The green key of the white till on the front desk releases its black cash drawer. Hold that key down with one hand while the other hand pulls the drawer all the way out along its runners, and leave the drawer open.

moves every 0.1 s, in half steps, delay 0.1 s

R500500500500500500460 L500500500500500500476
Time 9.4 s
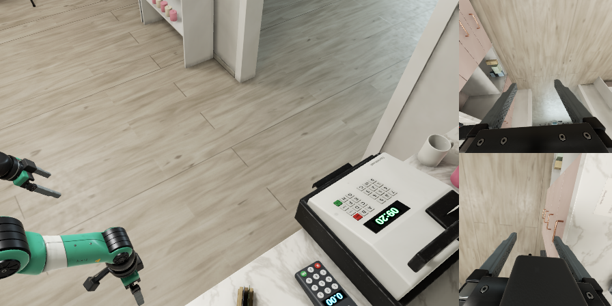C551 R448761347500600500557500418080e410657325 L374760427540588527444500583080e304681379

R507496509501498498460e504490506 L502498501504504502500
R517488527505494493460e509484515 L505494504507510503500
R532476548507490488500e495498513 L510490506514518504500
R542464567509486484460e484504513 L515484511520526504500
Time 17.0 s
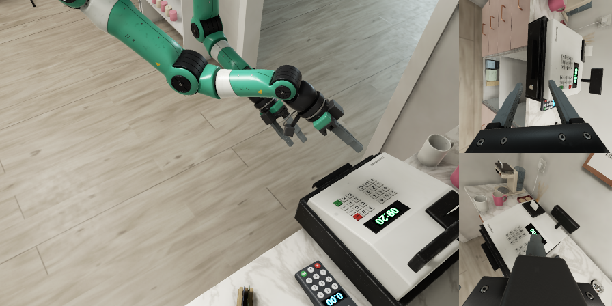C551 R588680403578558475486478404000e483652437 L566733453565560454544420459056e491681530

R500502500 L500502500
R500510500e500510500 L500510500e500510500
R500522500e500522500 L500520500e500522500
R500534500e500534500 L500532500e500536500
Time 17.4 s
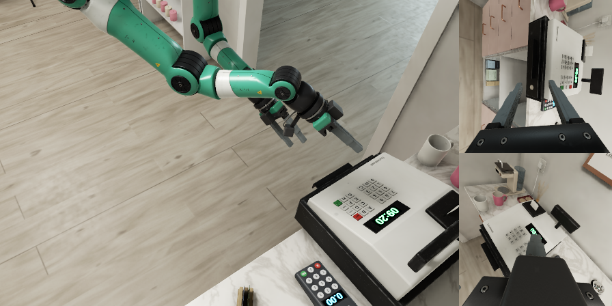C551 R588682403578558475486478404000e483654437 L565734453565560454544420459056e491683530

R500544500e500542500 L500544500e500542500
R500554500e500548500 L500556500e501546498
R500558500e498550499 L500558500e501548498
R500556500e500550500 L500556500e501548498
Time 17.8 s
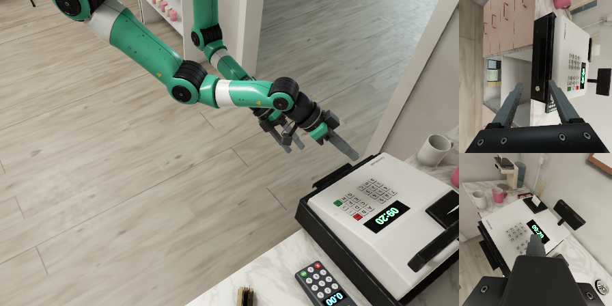C551 R588691403578558475486478404000e483662437 L566744453565560454544420459056e492691529

R500552500e500548500 L500552500e500548500
R500546500e500548500 L500546500e500548500
R500546500e500548500 L500544500e500548500
R500546500e500548500 L500546500e500548500
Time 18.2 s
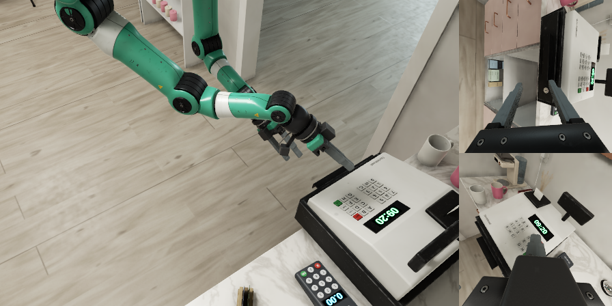C551 R588699403578558475486478404000e483669437 L566752453565560454544420459056e492698529

R500548500e500548500 L500550500e500548500
R500546500e500548500 L500548500e500548500
R500546500e500548500 L500546500e500548500
R500546500e500548500 L500546500e500548500
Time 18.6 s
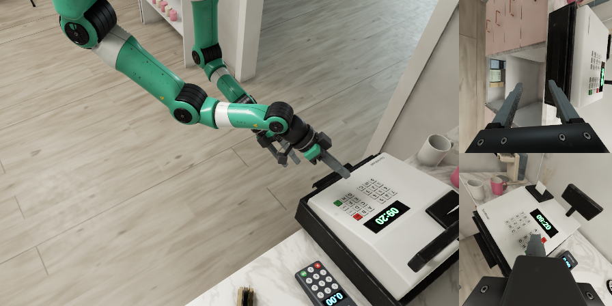C551 R588708403578558475486478404000e483678437 L566761453565560454544420459056e492707529

R500548500e500548500 L500548500e500548500
R500550500e500548500 L500548500e500548500
R500548500e500548500 L500548500e500548500
R500548500e500548500 L500548500e500548500
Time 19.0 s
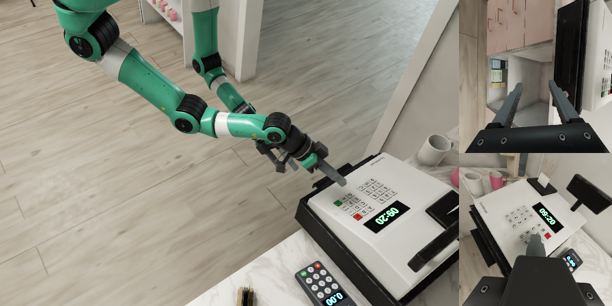C551 R588718403578558475486478404000e483687437 L566770453565560454544420459056e492716529

R500546500e500548500 L500546500e500548500
R500546500e500548500 L500544500e499548502
R500538500e500546500 L500540500e499548502
R500528500e502540501 L500530500e498542504
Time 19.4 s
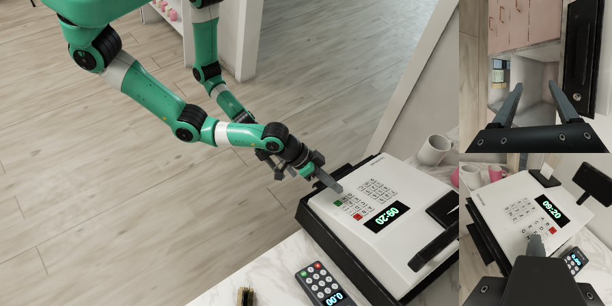C551 R588727403578558475486478404000e483698437 L566780453565560454544420459056e492727529

R500516500 L500518500
L500506500
hold
hold
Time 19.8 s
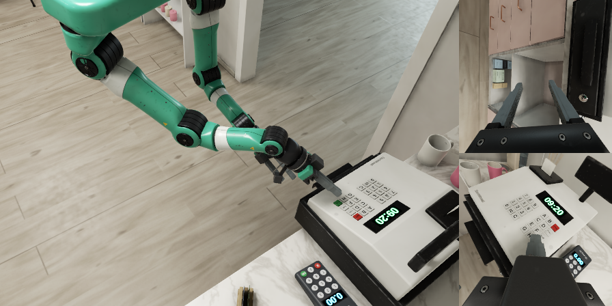C551 R588729403578558475486478404000e483701437 L566782453565560454544420459056e491730530

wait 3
L509494499497498497500
L530482495491496490500
L558464491484494481500
L583446489478494474500
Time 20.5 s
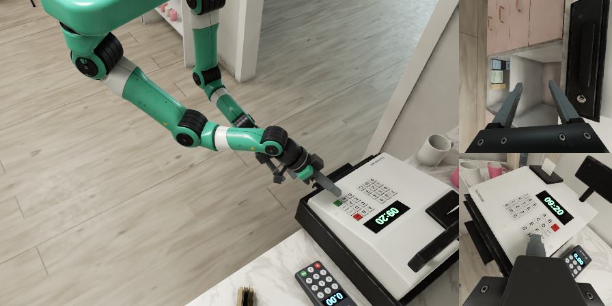C551 R588729403578558475486478404000e483701437 L568781452567558454543418461056e492730529

L594430487473498467500
L597420486470504464500
L589420485470512464500
L572430482472520469500
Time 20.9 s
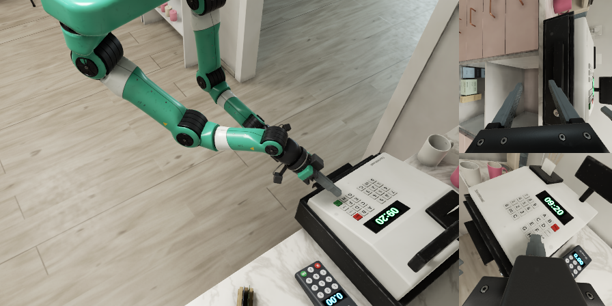C551 R588729403578558475486478404000e483701437 L584769450577535447526407476056e496730525

L553446481478526476500
L535466484485532485500
L515488489492534494500
L502504494497532503500
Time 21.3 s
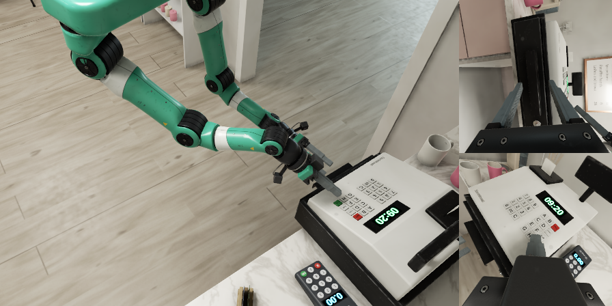C551 R588729403578558475486478404000e483701437 L596758446570512429506401489056e506728521

L494512498498526506500
L496514500500520506500
hold
L500504500
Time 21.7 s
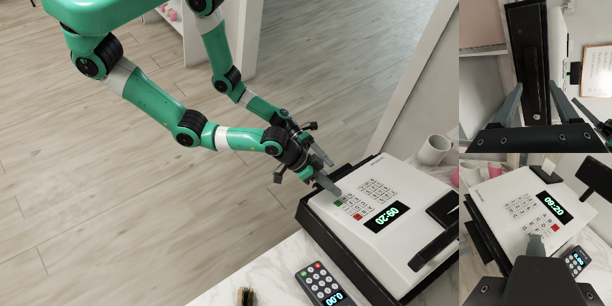C551 R588729403578558475486478404000e483701437 L595760446557513419508401489056e510727521

L498502499
hold
hold
hold
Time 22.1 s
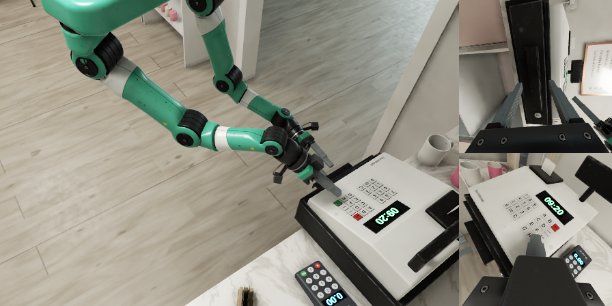C551 R588729403578558475486478404000e483701437 L595760446556514419508401489056e510727521

R503506497500498506500 L506500492
R505512493501496513500 L511502483
R508518490501496520500 L516502476
R506522492502496522500 L516506476
R502522494501496520500 L515504480
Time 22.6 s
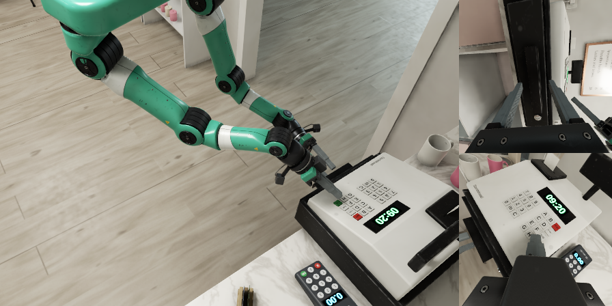C551 R589731402574563477489477403000e486697435 L597760443556514419508401489056e513726519

R500516496500496515500 L511504485
L506502492
L502502496
hold
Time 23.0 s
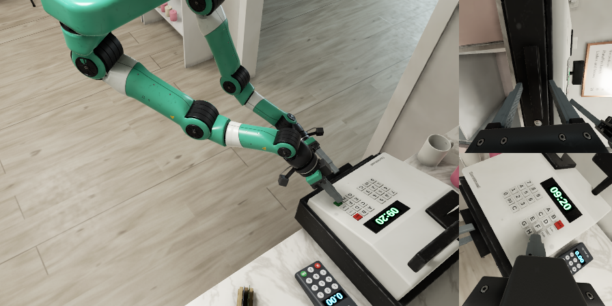C551 R590734401567571478494476403000e490689434 L599761440557514419508401489056e517724516

L500500500502502501460
L500500500500502500460
L500500500500500500460
L500500500500500500460
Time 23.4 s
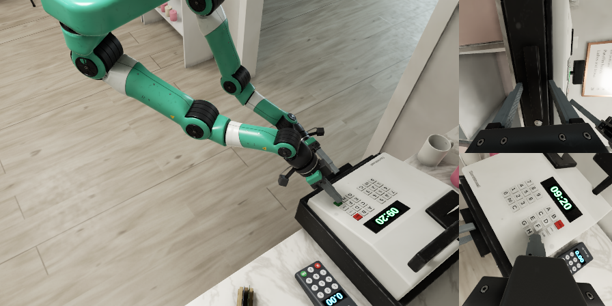C551 R590734402567571478494476403000e490689434 L599761440556514418508401489049e517724516

L500500500500500500465
L500498500
hold
hold
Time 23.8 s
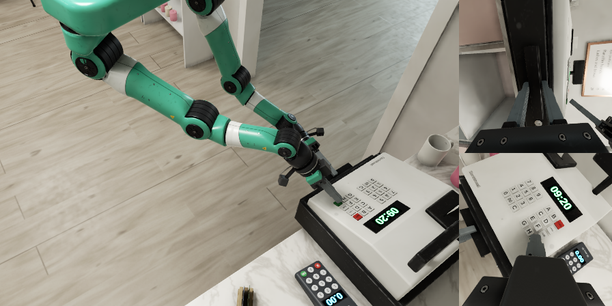C551 R590734402567571478494476403000e490689434 L599761440556514418508401489026e517724516

R502504501
R503508499
R501512498
R502512496
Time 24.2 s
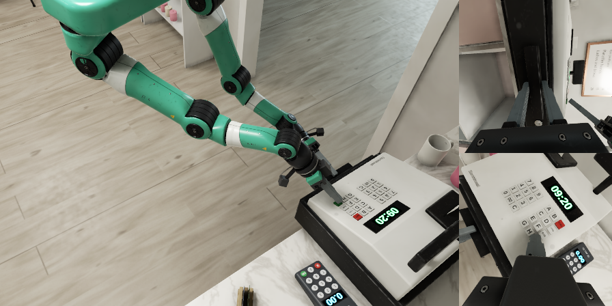C551 R590735401567571478494476403000e490689434 L599761440556514418508401489026e517724516

R502512496
R502512496
R502516496
R501498498 L504498495500500500500
